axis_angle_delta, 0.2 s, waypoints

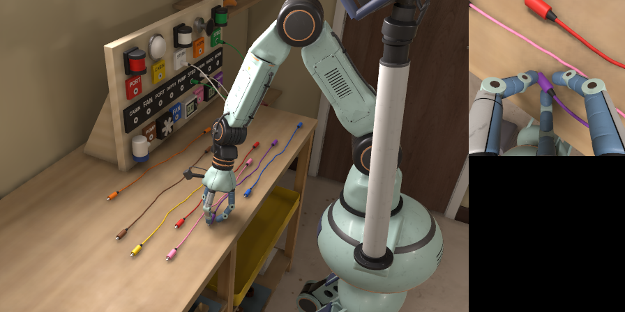R 345 181 17, 0 33 -94, 1 -94 -33, 21, tips 0 -22 147, 15 8 146, -15 7 146. Base. Camera -104 1043 877, 34 -76 -56, -90 -44 4

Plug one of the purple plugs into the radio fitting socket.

position: 0.0 0.1 -0.3; rotation: -0.14 0.59 -0.79 0.8; gripper: 1.0; thumb: 0.0 0.7 -0.2; index: -0.6 -0.2 -0.3; middle: 0.6 -0.2 -0.3
base: -0.1 0.0 0.0
